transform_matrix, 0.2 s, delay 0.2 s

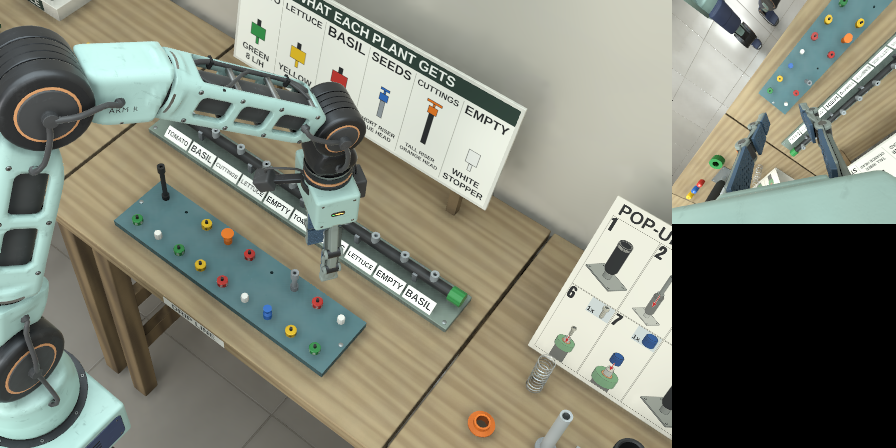R 437 -166 236, 0 0 -100, 55 84 0, 54. Base. Camera -144 -575 1290, 49 33 -81, 62 -78 6
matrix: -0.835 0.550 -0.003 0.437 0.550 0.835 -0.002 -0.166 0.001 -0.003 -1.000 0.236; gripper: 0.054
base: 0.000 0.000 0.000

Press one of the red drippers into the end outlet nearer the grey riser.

matrix: -0.637 0.771 -0.006 0.448 0.771 0.637 -0.001 -0.159 0.003 -0.005 -1.000 0.183; gripper: 0.034
